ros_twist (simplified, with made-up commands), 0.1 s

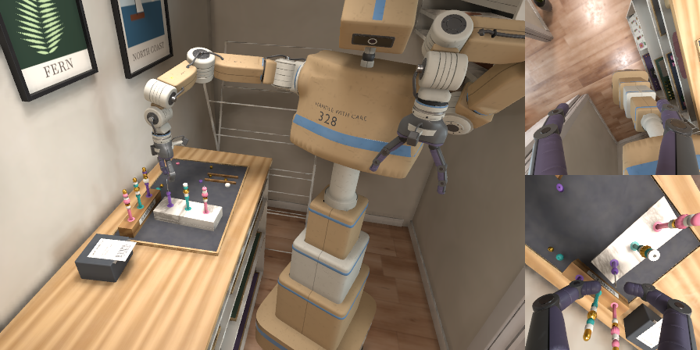R 427 -489 168, 0 0 -100, 38 92 0, 29, tips 0 -23 130, 0 23 130. L 335 237 418, 0 0 -100, 0 -100 0, 126, tips 0 75 146, 0 -74 147. Base. Camera 1030 308 806, -70 -46 -54, -57 82 4

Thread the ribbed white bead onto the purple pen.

right_twist: {linear: {x: -0.218, y: -0.045, z: -0.017}, angular: {x: -0.01, y: -0.02, z: 0.49}}
right_gripper: {position: 0.030}
right_thumb: {thumb_x: 0.000, thumb_y: 0.000, thumb_z: 0.000}
right_index: {index_x: 0.000, index_y: 0.000, index_z: 0.000}
left_twist: {linear: {x: -0.003, y: 0.000, z: 0.001}, angular: {x: 0.00, y: 0.00, z: 0.00}}
left_gripper: {position: 0.126}
left_thumb: {thumb_x: 0.000, thumb_y: 0.000, thumb_z: 0.000}
left_index: {index_x: 0.000, index_y: 0.000, index_z: 0.000}
cmd_vel: {linear: {x: 0.000, y: 0.000}, angular: {z: 0.00}}
